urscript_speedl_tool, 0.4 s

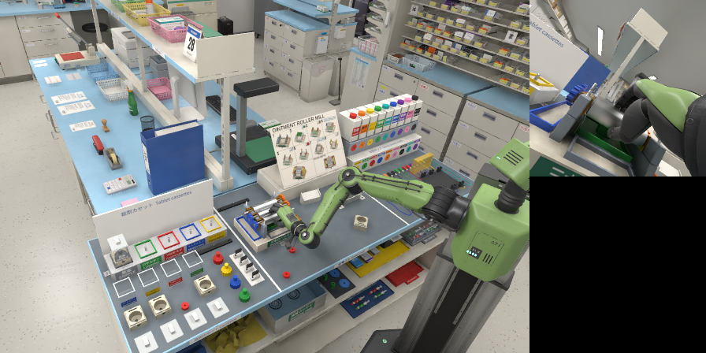R 99 1106 1239, -41 65 64, -37 -76 54, 33, tips 15 22 124, 23 70 125, 7 70 125, -10 43 56. Base. Camera 1209, 3 58 81, 100 -5 0

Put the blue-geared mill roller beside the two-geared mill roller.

speedl(in_tool([0.001, -0.002, 0.003, 0.00, 0.00, 0.00]), a=5)
rq_move(196)
set_thumb([-0.010, -0.112, 0.047])
set_index([0.005, 0.057, 0.017])
set_middle([0.002, 0.044, 0.016])
set_ring([0.000, 0.000, 0.000])
set_base([0.000, 0.000, 0.000])
